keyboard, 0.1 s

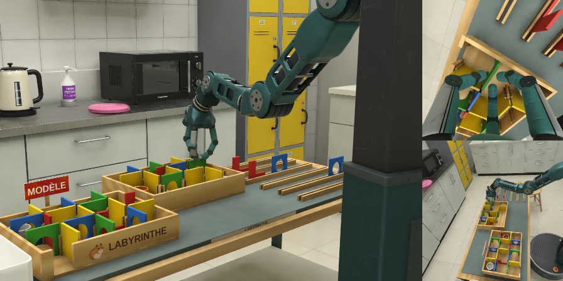R -38 384 1616, -2 100 5, 68 6 -73, 21, tips 0 -23 153, 15 9 151, -15 9 152. Base. Camera 486, 0 20 98, 100 0 0

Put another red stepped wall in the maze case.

> d9 r12 w5 z12
